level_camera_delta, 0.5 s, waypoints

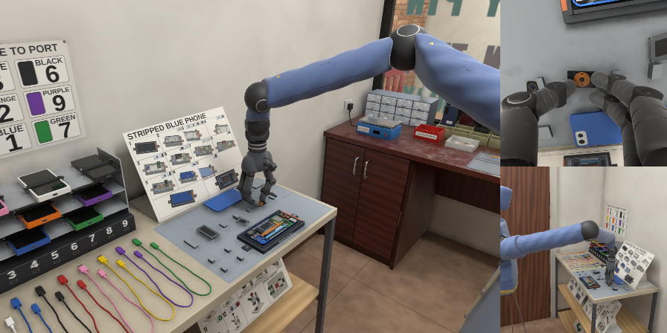R 21 608 1044, 0 100 0, -82 0 -58, 19, tips 0 -22 177, 15 20 178, -15 19 178. Base. Camera 636, 0 42 91, 100 1 0

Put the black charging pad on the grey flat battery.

R505475465500499500499t500501500i500500500m500500500 B500500500
